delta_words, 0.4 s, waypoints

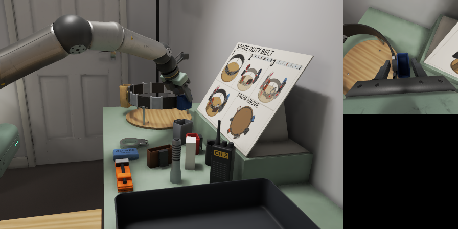R 56 302 1137, 42 82 39, 68 0 -73, 57. Camera 434, 1 32 95, 100 -2 0

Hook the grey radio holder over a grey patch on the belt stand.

R left 2 up 20 near 3 tipaway 0
